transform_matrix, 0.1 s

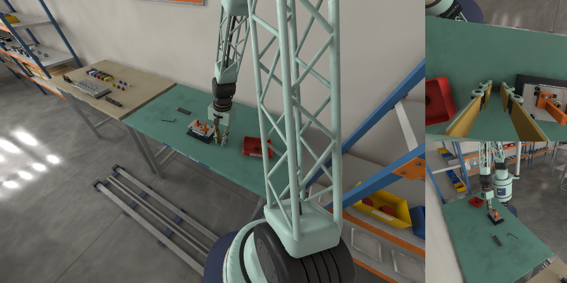R 605 -75 26, 0 0 -100, 79 61 0, 27. Base. Head -21 48. Camera 53 182 686, 63 -24 -74, -35 -94 0
matrix: -0.613 0.790 -0.001 0.605 0.790 0.613 -0.002 -0.075 -0.001 -0.002 -1.000 0.026; gripper: 0.027
base: 0.000 0.000 0.000
head: -0.359 0.834

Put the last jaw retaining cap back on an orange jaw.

matrix: -0.613 0.790 -0.002 0.605 0.790 0.613 -0.002 -0.075 0.000 -0.003 -1.000 0.025; gripper: 0.011
